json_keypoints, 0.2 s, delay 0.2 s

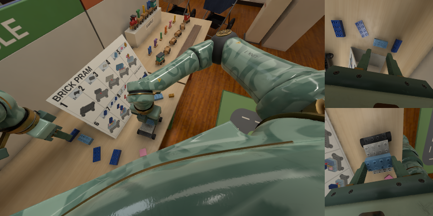R 322 -38 86, 0 0 -100, -66 -75 0, 63. L 358 283 151, 0 0 -100, 66 75 0, 41. Base. Camera 120 -24 555, 44 -18 -88, -38 -93 0
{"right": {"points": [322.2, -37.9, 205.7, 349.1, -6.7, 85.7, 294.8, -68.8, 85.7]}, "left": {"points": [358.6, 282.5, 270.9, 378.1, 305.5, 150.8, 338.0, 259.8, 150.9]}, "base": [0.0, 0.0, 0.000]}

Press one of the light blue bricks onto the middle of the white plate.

{"right": {"points": [320.3, -38.7, 199.5, 344.5, -11.2, 79.6, 296.7, -65.9, 79.5]}}
